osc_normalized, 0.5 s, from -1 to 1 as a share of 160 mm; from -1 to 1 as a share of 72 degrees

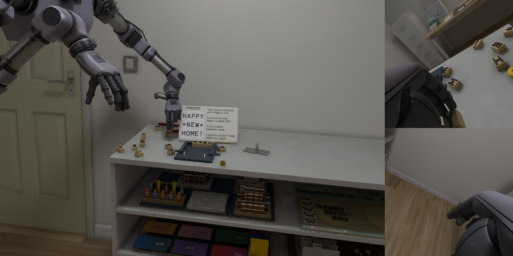R 430 -247 345, 0 0 -100, 100 0 0, 96, tips 15 -12 123, 26 105 124, 5 106 125, -16 106 122, -40 102 103. L 204 536 68, 9 -15 -99, -50 85 -17, 27, tips 15 -25 124, 22 -67 125, 5 -67 125, -11 -40 61, -27 -38 55. Base. Camera 1062 -1072 558, -40 88 -26, 90 42 4

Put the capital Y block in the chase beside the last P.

[0.000, 0.000, 0.000, 0.000, 0.000, 0.000, -1.00, 0.000, 0.000, 0.000, 0.000, 0.000, 0.000, 0.000, 0.000, 0.000, 0.000, 0.000, 0.000, 0.000, 0.000, 0.000, 0.762, -0.061, 0.239, 0.076, 0.046, -0.005, 0.73, 0.000, 0.000, 0.000, 0.000, 0.000, 0.000, 0.000, 0.000, 0.000, 0.000, -0.006, -0.015, 0.000, -0.007, -0.013, 0.000, 0.000, 0.000]
